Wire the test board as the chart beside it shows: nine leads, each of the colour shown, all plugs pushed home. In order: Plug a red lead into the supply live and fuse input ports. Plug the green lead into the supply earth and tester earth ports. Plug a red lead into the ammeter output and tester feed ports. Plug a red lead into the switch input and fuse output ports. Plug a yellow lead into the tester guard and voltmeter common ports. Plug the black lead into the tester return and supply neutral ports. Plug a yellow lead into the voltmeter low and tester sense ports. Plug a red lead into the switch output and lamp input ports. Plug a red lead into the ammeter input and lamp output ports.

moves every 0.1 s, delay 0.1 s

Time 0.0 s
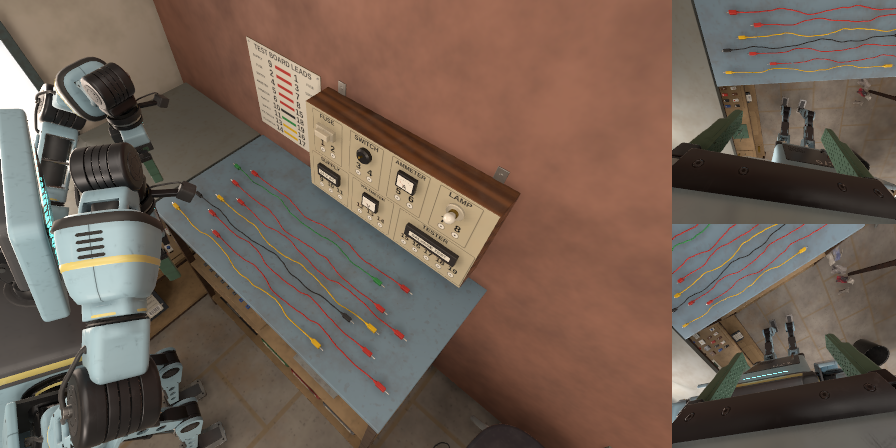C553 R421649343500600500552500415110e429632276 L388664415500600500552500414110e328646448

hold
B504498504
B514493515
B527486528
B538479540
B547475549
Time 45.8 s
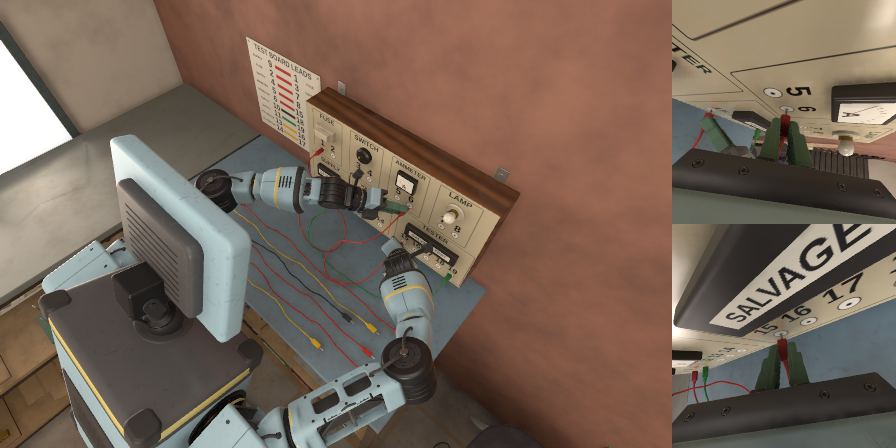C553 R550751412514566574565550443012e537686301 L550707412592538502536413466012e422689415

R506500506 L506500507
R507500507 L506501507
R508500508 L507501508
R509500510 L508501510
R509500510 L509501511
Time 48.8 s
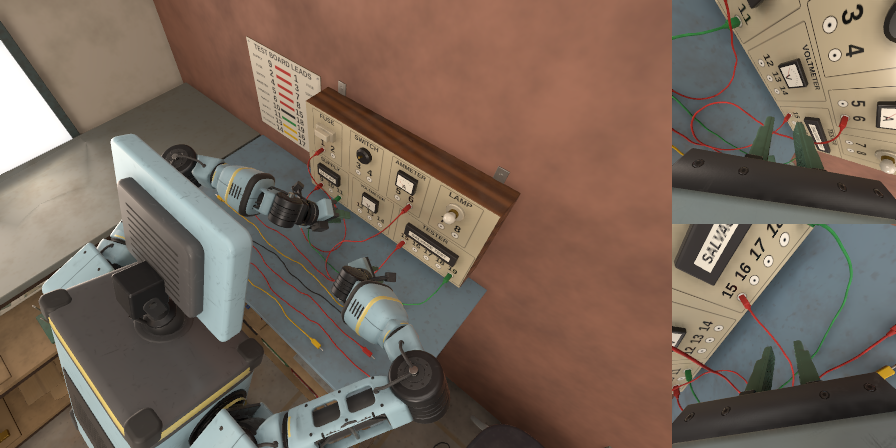C553 R531746384541575552536539415028e538675291 L507715413568564537571431488028e399677427

R478501472494515500500 L454522529500486512500e480500507
R478502471493514500500 L454522529500486512500e478500507
R480502472493514500500 L454521529500487511500e479501506
R487503472494515500500 L454521528500486511500e481501505
R495505472494515500500 L453522527500486512500e482505505
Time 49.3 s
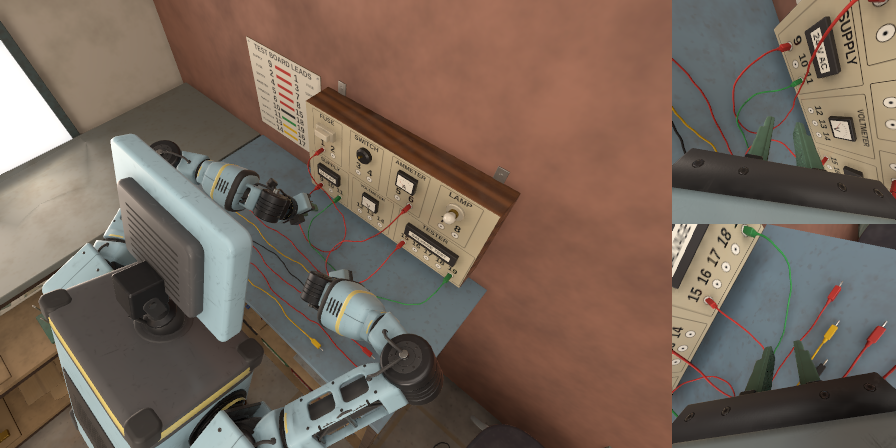C553 R518747366554579528509528404028e535672297 L479728430539576552585449510028e387678431

R506504472494515500500 L454519527500486511500e482504504
R515507472494515500500 L454521527500486511500e481504504
R522508473494514500500 L454520527500486511500
R525508474494514500500 L454519527500486512500
R525507475494515500500 L454519527500487511500
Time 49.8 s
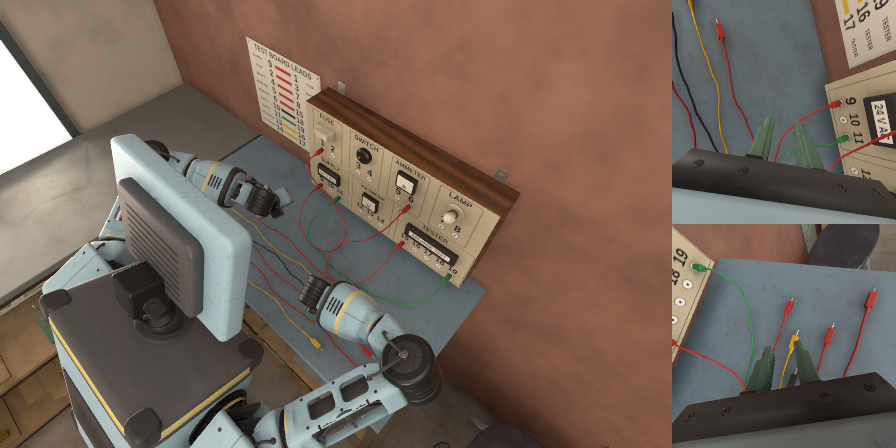C553 R522749353559580506484519403028e536673296 L456738443512580558589465530028e376681434

R524507477494515499500 L453520526500487511500e484507502
R524507485494514499500 L453519526501486511500e487504501
R524507495495514500500 L454517526501486511500
R523507506495514500500 L455519525500486511500
R522507514494514500500 L458519525500487510500
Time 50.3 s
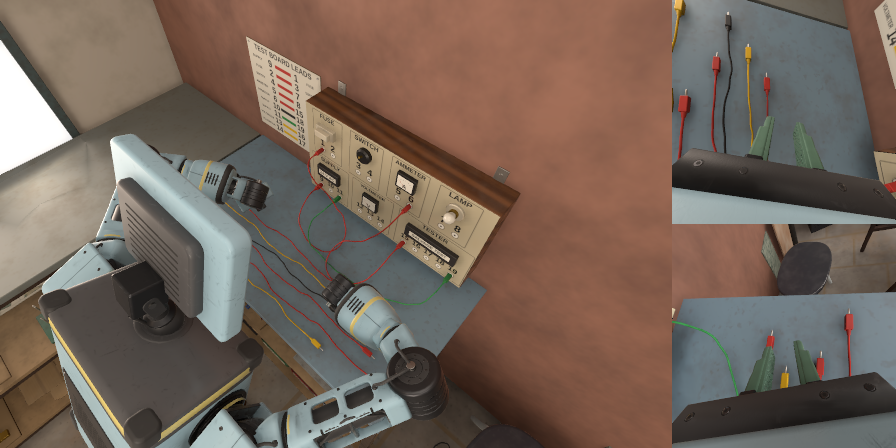C553 R537754342557579479456509411028e538676292 L428750460476578557582485555028e367685435

R518508517495513500500 L466519523500488510500e498508501
R515510515496512499500 L476517521500490509500e507507501
R512512510496510499500 L489515516501492507500e513509501
R508512507497507500500 L497513513501494504500e515509501
R503510503499504500500 L502510509500497502500e513505500
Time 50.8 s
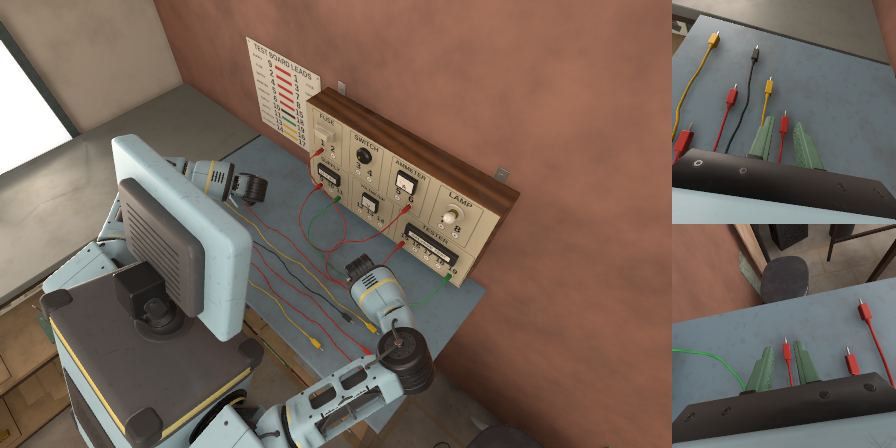C553 R546759349550576459436501423028e535683304 L412760471452572550570498571028e368690436

R500507500 L503506505500498502500
R500503500500500499500 L503502502
L501502500500500500500
R500500501500500500500
hold
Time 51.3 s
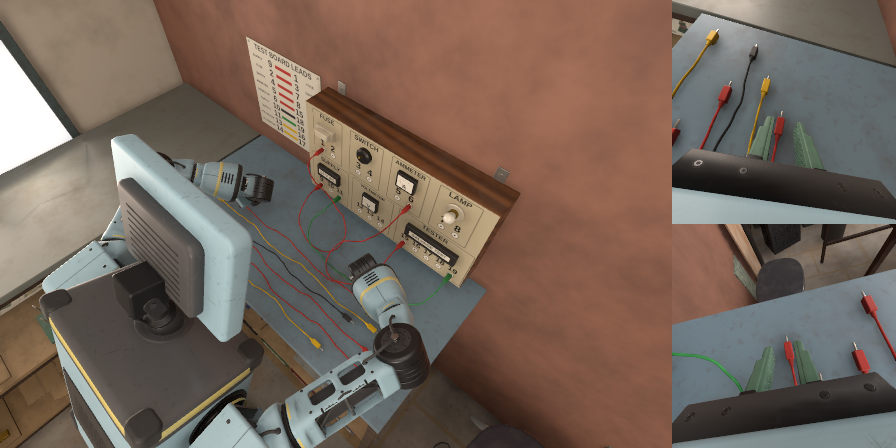C553 R547762350549575456433500426028e534686307 L413763474448571548568500574028e372692436

R500501500 L500500500
R500505499 L498505501
R500510497501500501500 L495510502
R500516497501501501500 L494515503499500499500
R501518497501501501500 L494517503
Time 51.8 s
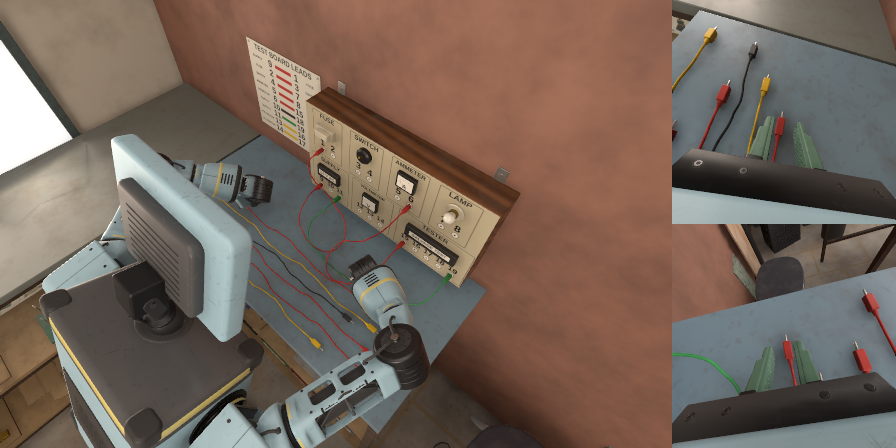C553 R547764350549576456433500426028e534687307 L412765475448571548568500574028e372693436

R500516498 L495516502
R500512499 L498513501
R500509500 L500509500
R500507500 L500506500
L500503500
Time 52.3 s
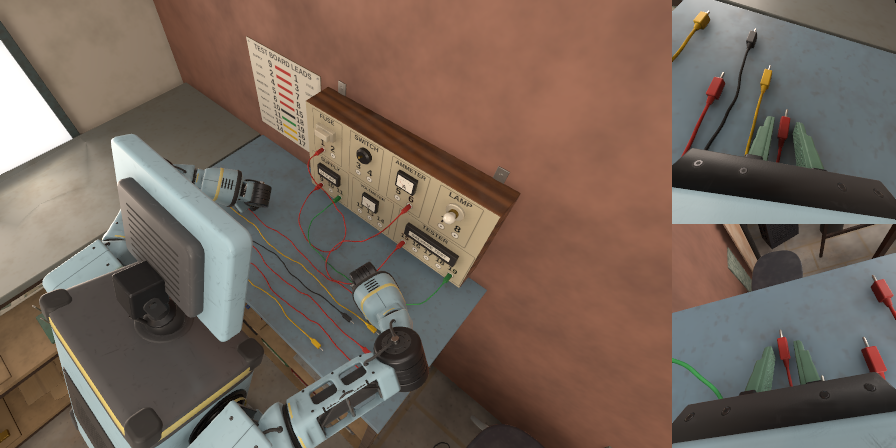C553 R547772349547576456432500426028e534691307 L411772475449572548568499574028e371697436

hold
L500502500499500500500
R500502500500500501472 L500502500499500500472
hold
hold
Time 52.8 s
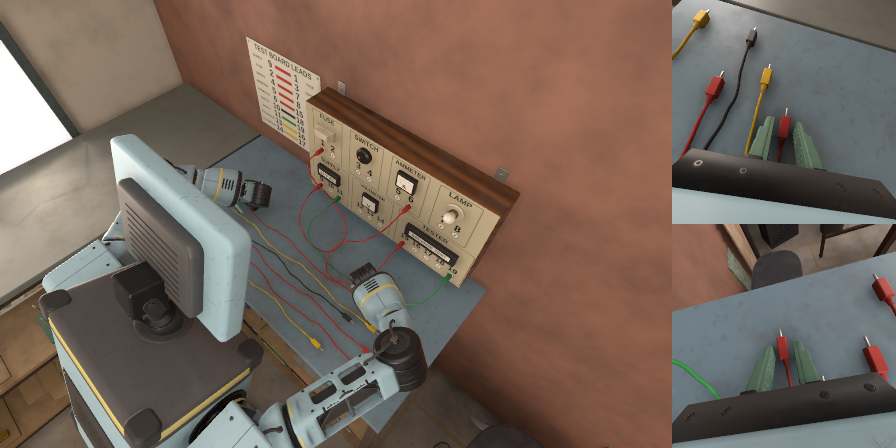C553 R547773348547576456432499427021e534692307 L411773475449572547568500574028e372697436

hold
hold
hold
hold
hold
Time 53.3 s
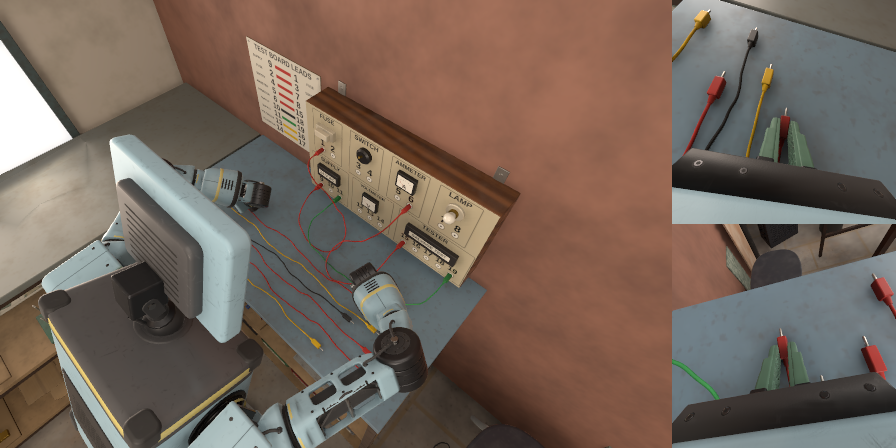C553 R547773349547577456432499427012e534692307 L410773475449572547568500574012e371697436

hold
hold
R501497501501499500500 L502498501
R500492503 L503493500500501500500
R497482506502497500500 L504483497500503500500
R494475508503495500500e499480497 L505475495500505500500e495484500
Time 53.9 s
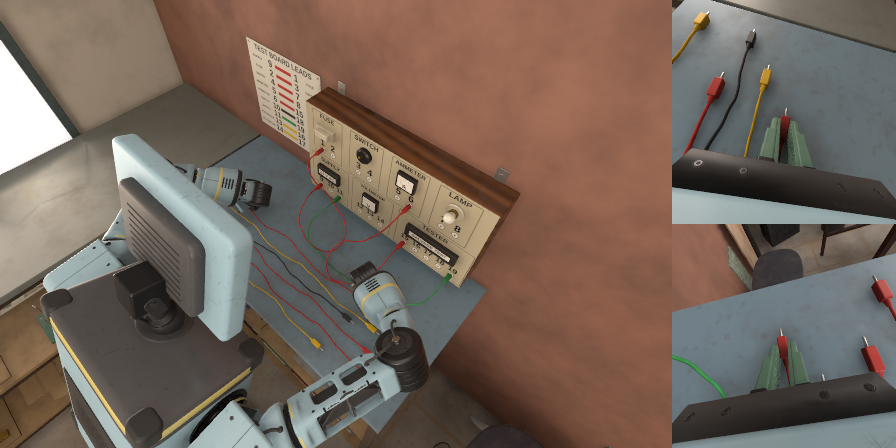C553 R547771349547577457433500426012e534691307 L411772475449572547568500573012e371697436

R492468511505493500500 L508469494500508500500e493479499
R491465515506490500500 L512465493500510500500
R490463519507488500500 L515463491500513500500
R489463521508486500500 L517464489500515500500
R488462522509485500500 L519466487500515500500
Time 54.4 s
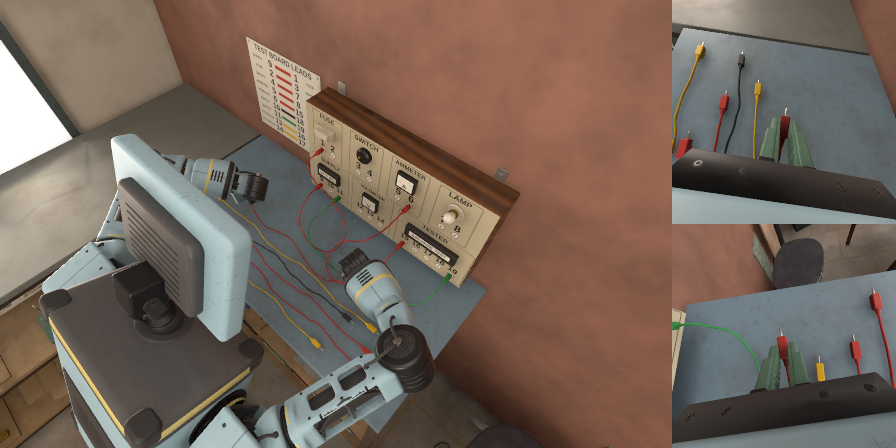C553 R542754356553581473446508416012e534679303 L417754472458572556580500560012e367687435

R488462523509485500500 L522469485500516500500e501481497
R488463523508485500500 L526471483500516500500
R488464523508485500500 L529473481500516500500
R486466525509485500500 L530475480500516500500
R483471528509485500500 L530476479500516500500
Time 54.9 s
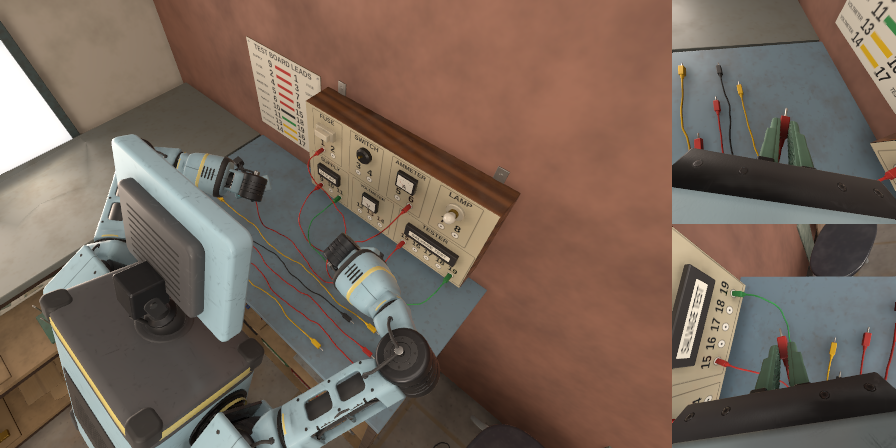C553 R535731370556582505474524407012e533668298 L431736462479572566595499531012e367678434

R481476532509484500500e495490502 L530475478500516500500e511484495
R479481535509484501500e494493506 L530475478500517500500e511483495
R477485537509485501500e494497510 L530476479500517500500e510486495
R475488539509485500500 L530476479500516500500e511488495
R474489539510485500500 L530475478500516500500e512487494
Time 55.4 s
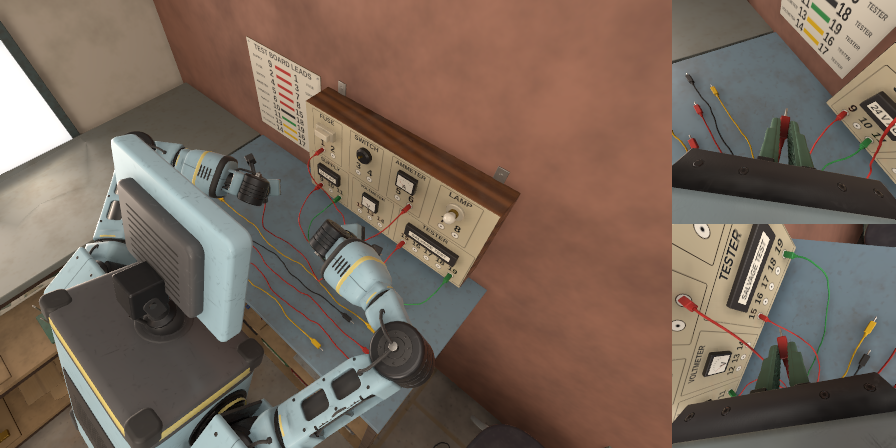C553 R523720389550580535501539408012e530664301 L448722450500572570600500500012e373670431

R474488539510485500500 L530475478500516500500e511487494
R474488538509485500500 L530477480500516500500e510490495
R474488538509484500500 L530479484500517500500e509491495
R474488539509484500500 L530482494500517499500e507494496
R475488539510485500500 L531487503500516499500
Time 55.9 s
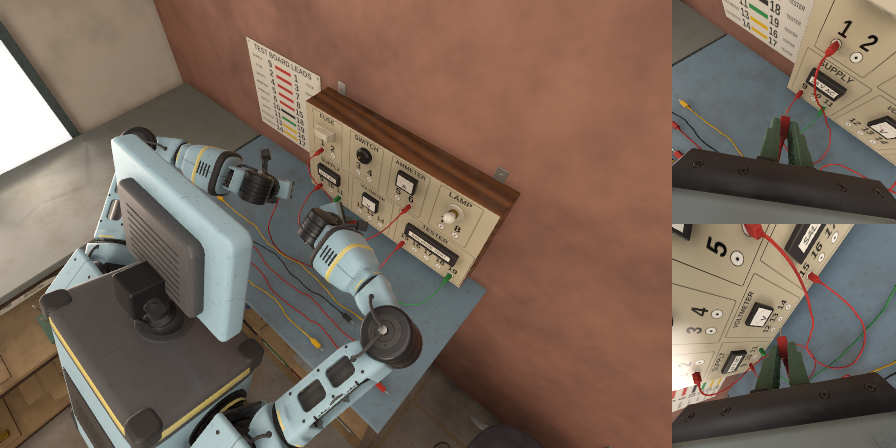C553 R509714410536571560526554420012e526665309 L464710440522571567595500469012e379664428

R479489538510485500500 L531493515500516500500
R485490537509485500500 L531497523501516500500
R495492535508485501500 L530499527501516499500e504509503
R505495533508486501500 L528500528500514499500e505507502
R513497529508488500500 L524500525500512500500
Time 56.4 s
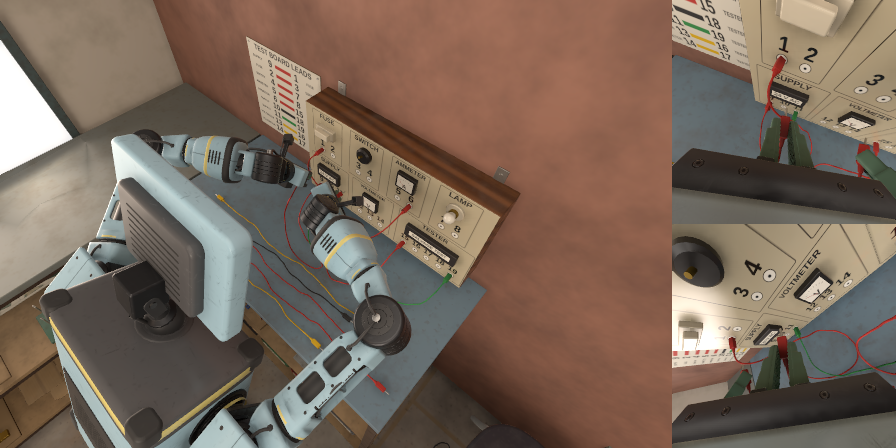C553 R500708428518561577544565438012e524670316 L479707448539571558583500445012e382666429

R517499525506491500500 L521501521500509500500
R517500519504494500500 L517501517501506500500
R514500514503496500500 L512500513501504500500
R509500509 L508499508500503499500
R505500506501499500500 L505500505
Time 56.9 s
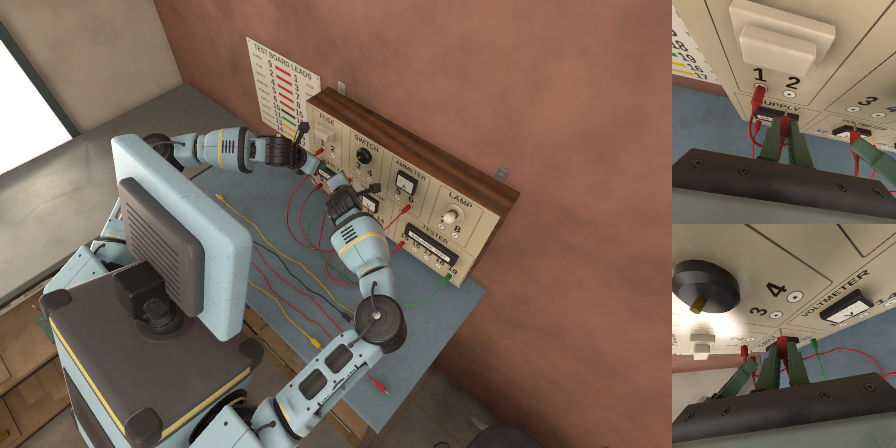C553 R508708441504553585552571453012e523678319 L491707459548571552573500432012e387670429

hold
L500500501
hold
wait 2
R501500501 L501500501
R502499502499500500500 L502500503
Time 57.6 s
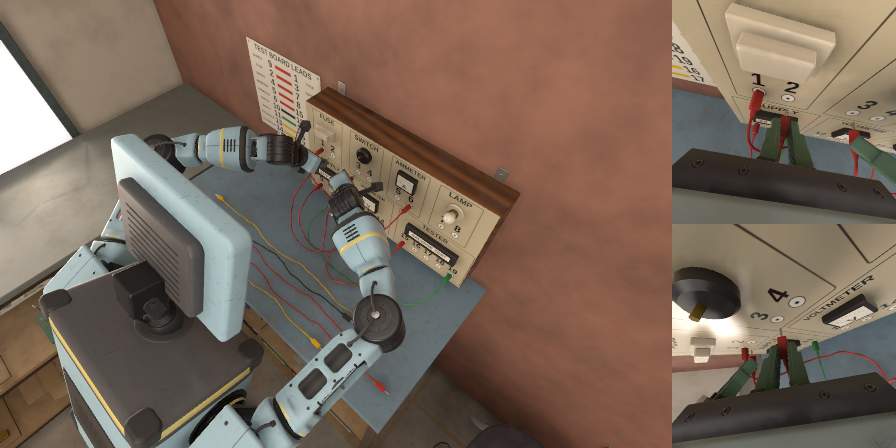C553 R509707443504552585553571454012e523678320 L491707460549571551573499432012e387671429

R502499503499499500500 L503501504500501501500
R503499504 L503501504
R504500504 L504501504
R503500504499500500500 L504500503
R503500504 L503500503
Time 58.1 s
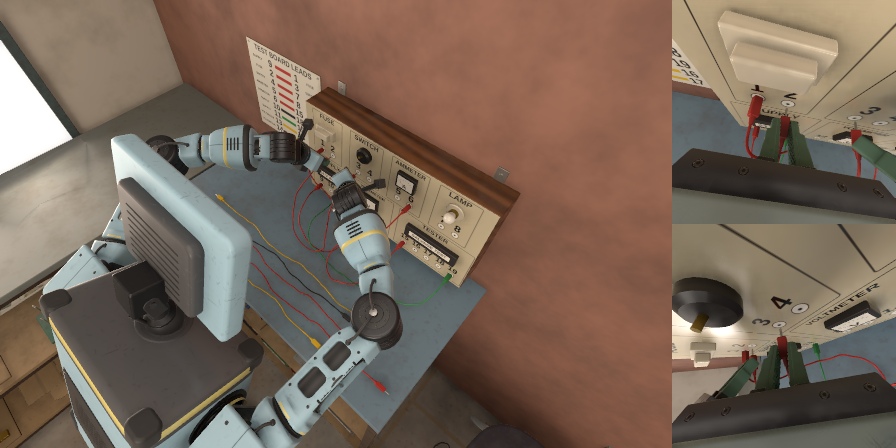C553 R510707444503553585553571453012e522679322 L493707462548571551572500431012e389671429

R503500503 L503500504
R503500503 L503500504
R503500504 L504500504
R504500504 L504500504
R505501504 L504500505
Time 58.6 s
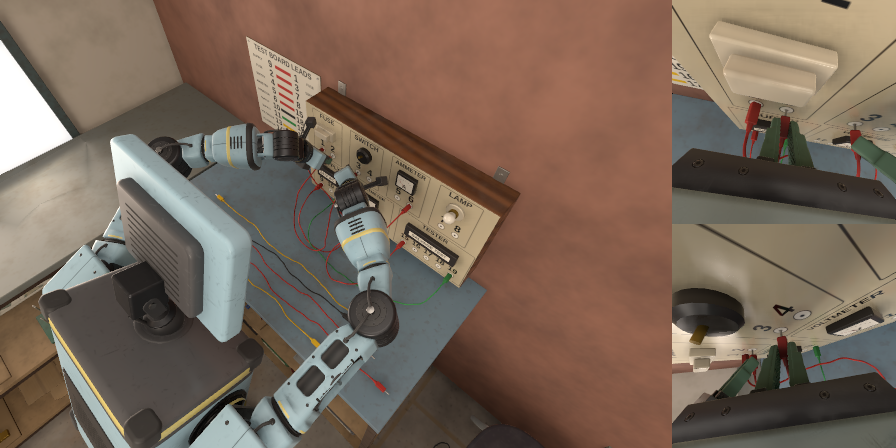C553 R512707446503554584553570453012e521680323 L495707464548572550572500431012e391672429

R505501505 L505500506
R506501506 L505500507
R506501506 L505500506
R507501507 L506500507
R508501508 L507500509
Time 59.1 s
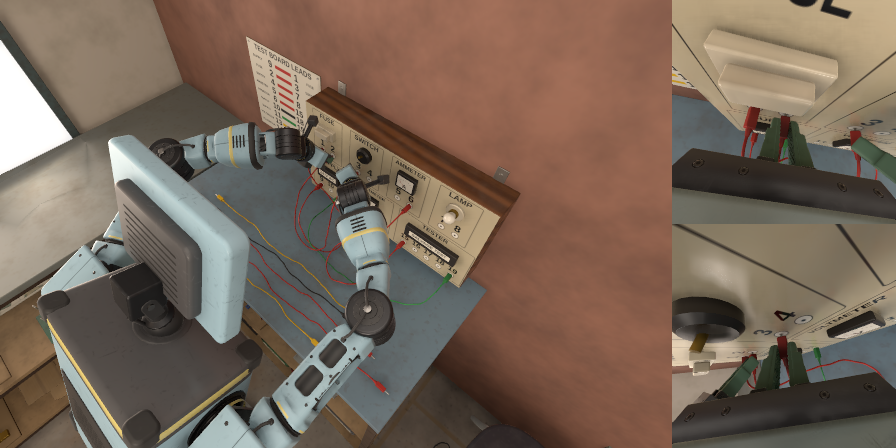C553 R513707447503555584553570453012e519681325 L496707465548572550572500431012e393673428

R509501509 L508501510
R509501509 L509501510
R509501508 L508501510501500499500
R509501509 L509501511
Le503499499
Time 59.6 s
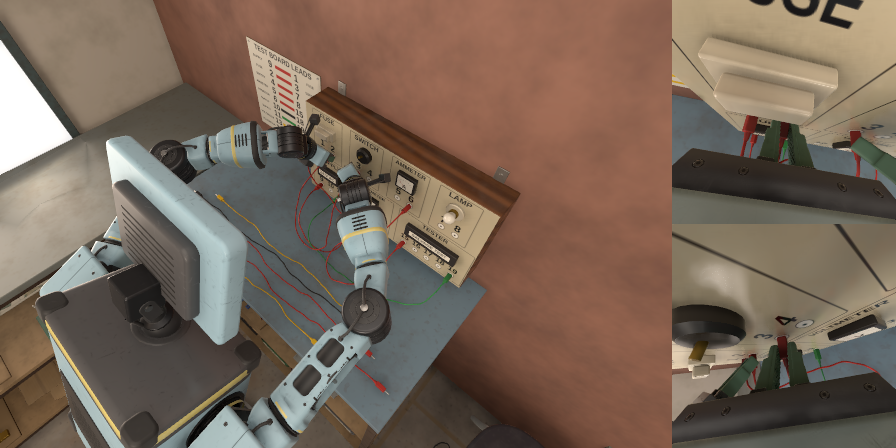C553 R514707448502555583553570452012e518682326 L497707466547573550572500431012e396673427

hold
hold
R504503504500500500500 L504504504500500500500
R504503504501500500500
hold
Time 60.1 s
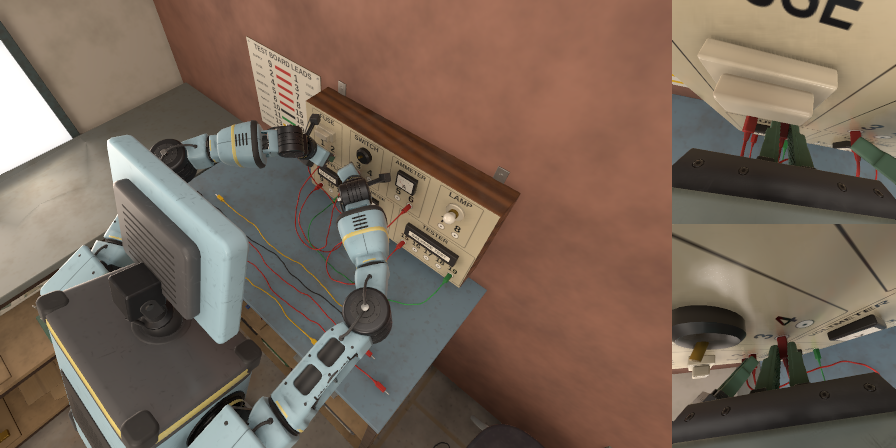C553 R514707448502555583553570452012e518682326 L497707466546574549573500431012e396673427

hold
hold
hold
R504501504501501499500 L503504503
R503501503501501499513 L502504502500500500513
R503501502 L501504501
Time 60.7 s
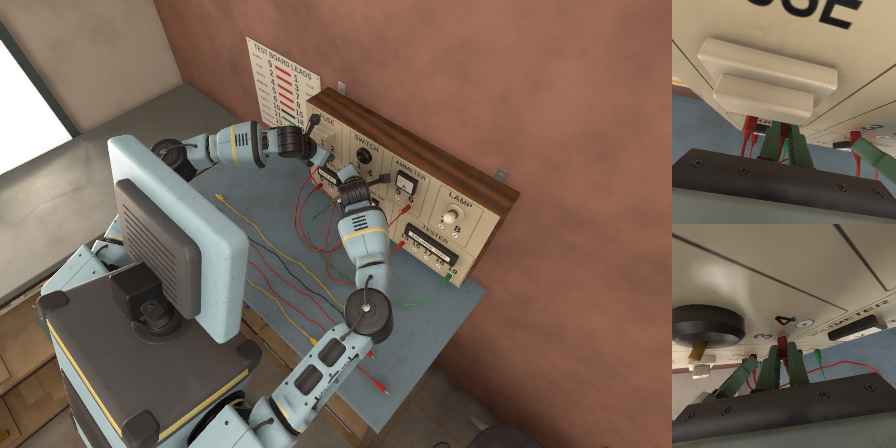C553 R513707448503554584553570453012e519681326 L497707466547573550573500431012e395672427

R502501502
hold
hold
R498498495 L497498497
R497497491500501500500 L494496494
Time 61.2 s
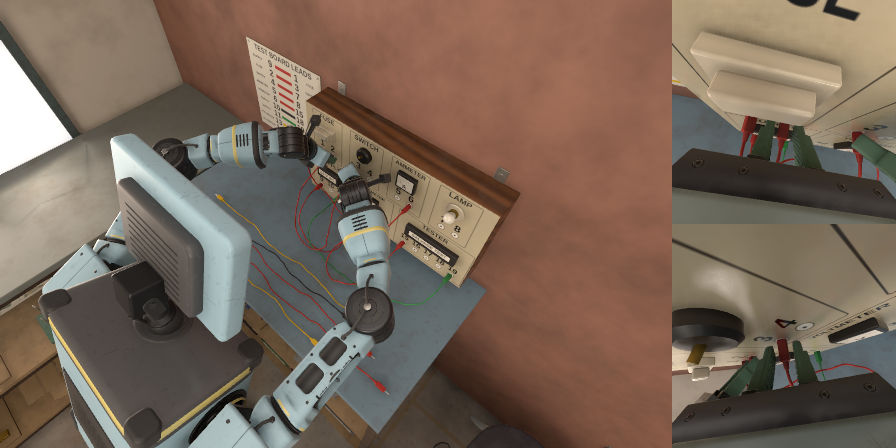C553 R514707449503554584553570453025e519681326 L497708466546573550573500431025e395673428

R494495484499502500500 L489493488500498500500
R489494477498504500503 L484491483499496500503
R486493472496507500500 L477491477499494500500e482487501
R484496470494509500500 L473492472500491500500e481486500
R487502469493512500500 L469495470500487500500e483487499
